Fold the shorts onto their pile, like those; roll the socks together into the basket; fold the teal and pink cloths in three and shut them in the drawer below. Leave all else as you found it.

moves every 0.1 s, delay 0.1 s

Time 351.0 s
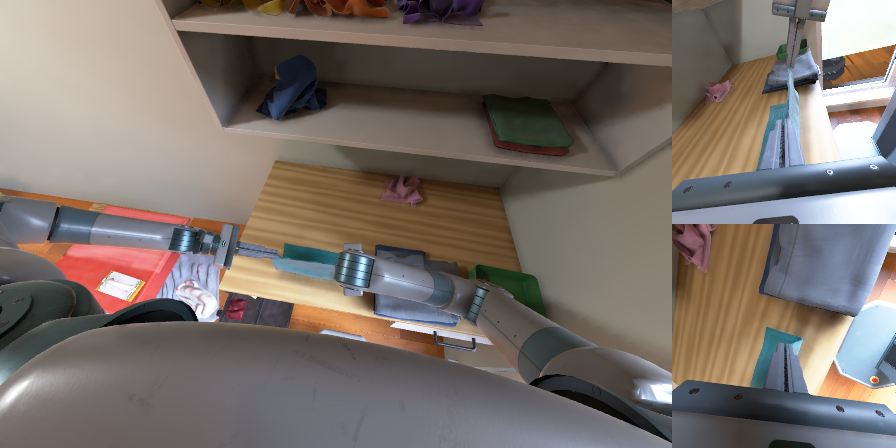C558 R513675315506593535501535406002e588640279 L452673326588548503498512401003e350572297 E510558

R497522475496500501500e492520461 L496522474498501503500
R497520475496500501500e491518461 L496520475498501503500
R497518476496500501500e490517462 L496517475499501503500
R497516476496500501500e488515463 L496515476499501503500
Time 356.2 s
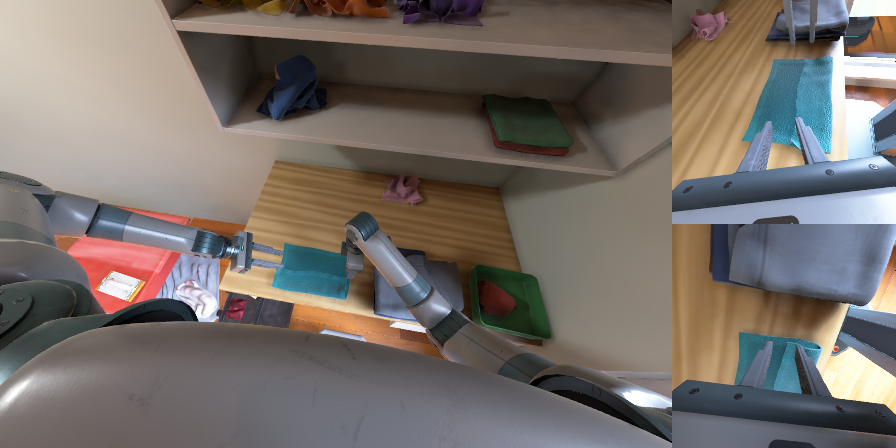C558 R513696323493600493490492401040e572650265 L451695333568572510514500401040e359577309 E510558

R498505521501503502500e496495514 L505506521498510511500e543477552
R497506519e497495514 L505506520498509510500e539484541
R498505517501502502500 L504506516499508508500e530491529
R497505514501501502500 L504505513499506507500e523496520
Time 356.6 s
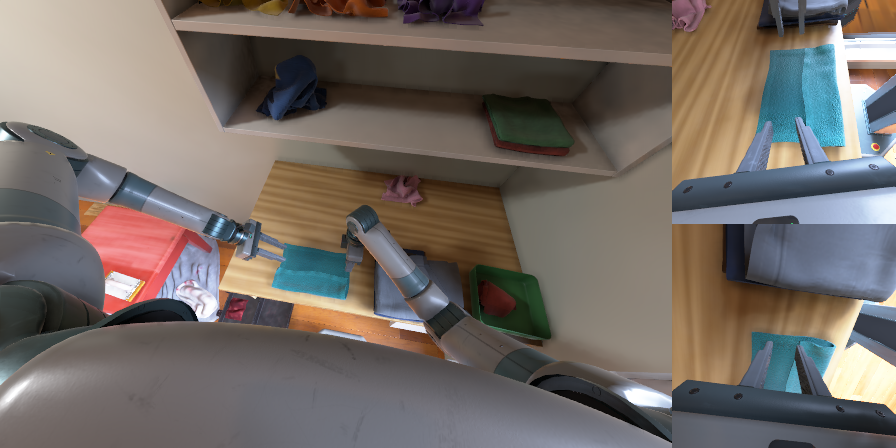C558 R512698330491599493487492401040e570648269 L452697340559581500501499400040e374568328 E510558

R497504514501502502500 L504505513499506506500e521498517
R496505517501502502500 L505506515499507508500e525499519
R495507520501502502500 L506508519498508510500e531499522
R495508521501502503500 L506508520498510511500e534498523
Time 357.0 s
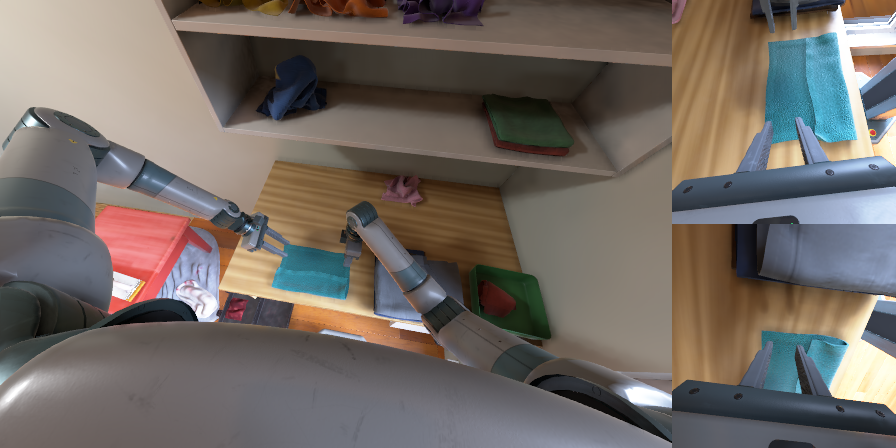C558 R511699335489599494486492401040e569647272 L453699345554584495495498400040e380567332 E510558

R496507519501502503500 L505507519498510511500e535498522
R498504512501502502500 L502504512499507508500e526499516
Le515500509
R500499500 L500500499500501502500
